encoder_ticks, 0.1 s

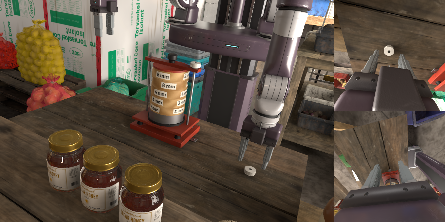R joints 39 10 21 116 0 33 -129, 304 -387 1057, 0 0 -100, -100 0 0, 50. L joints 13 44 46 80 0 11 -13, 401 265 810, -1 0 -100, 0 -100 0, 56. Torso joints 790. Base. Camera 1095 343 1241, -80 -43 -42, -51 86 9
2495,2157,2286,3372,2047,2427,580,50,2194,2544,2571,2962,2053,2169,1897,56,790,0,0,2048

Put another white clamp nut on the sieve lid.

2494,2157,2286,3372,2046,2427,581,50,2193,2565,2570,2946,2054,2165,1897,56,790,0,0,2048
